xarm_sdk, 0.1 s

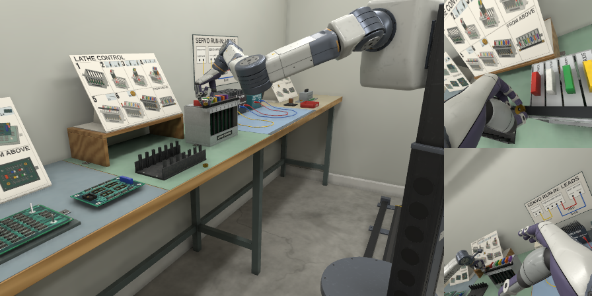R 470 -204 1232, 2 97 -23, 95 5 31, 96, tips 15 -12 123, 21 106 124, 4 106 125, -13 107 122, -28 104 102. L 601 420 1012, 0 -1 -100, -66 -76 0, 4, tips 16 -33 124, 16 -60 125, 7 -44 72, -10 -40 63, -21 -39 57. Base. Camera -468 1159 1216, 76 -58 -29, -61 -79 -1
right.set_servo_cartesian([470.0, -204.4, 1232.4, 125.8, -67.2, 145.2])
right.set_gripper_position(850)
right.move_thumb(14.9, -12.1, 123.1)
right.move_index(21.1, 105.7, 124.2)
right.move_middle(3.9, 106.3, 125.3)
right.move_ring(-12.5, 106.7, 121.6)
right.move_little(-28.1, 104.4, 102.2)
left.set_servo_cartesian([601.2, 420.3, 1012.1, 179.8, -0.2, -40.9])
left.set_gripper_position(38)
left.move_thumb(15.6, -32.9, 123.7)
left.move_index(15.5, -60.4, 124.8)
left.move_middle(6.7, -44.0, 71.8)
left.move_ring(-9.7, -39.9, 63.0)
left.move_little(-21.1, -39.3, 57.2)
base.move(0.0, 0.0, 0.0)

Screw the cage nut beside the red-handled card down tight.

right.set_servo_cartesian([469.4, -204.3, 1232.8, 125.7, -67.1, 145.2])
right.move_thumb(14.9, -12.0, 123.1)
left.set_servo_cartesian([599.5, 422.1, 1012.4, 180.1, -0.3, -50.3])
left.set_gripper_position(0)
left.move_thumb(19.3, -64.0, 109.3)
left.move_index(21.5, -28.6, 108.9)
left.move_middle(6.7, -44.0, 68.8)
left.move_ring(-9.7, -39.9, 60.9)
left.move_little(-20.2, -39.8, 55.2)
